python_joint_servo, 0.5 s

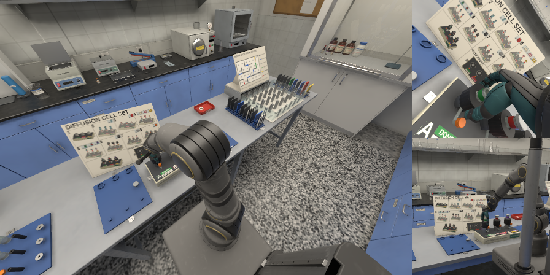R joints -24 9 -15 124 -23 12 33, 484 67 124, -1 0 -100, 100 -3 -1, 60, tips 13 3 104, 17 75 105, 4 75 105. Torso joints 575. Base. Camera 2 110 697, 54 -42 -73, -61 -79 0
arm.servo_j([-0.418, 0.162, -0.254, 2.163, -0.398, 0.216, 0.572])
arm.gripper.move(0.060)
arm.move_thumb(0.013, 0.003, 0.104)
arm.move_index(0.017, 0.075, 0.105)
arm.move_middle(0.004, 0.075, 0.105)
torso.move(0.575)
base.move(0.000, 0.000, 0.000)

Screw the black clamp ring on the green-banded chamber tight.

arm.servo_j([0.539, 0.237, 0.596, 2.107, 0.512, 0.292, -0.927])
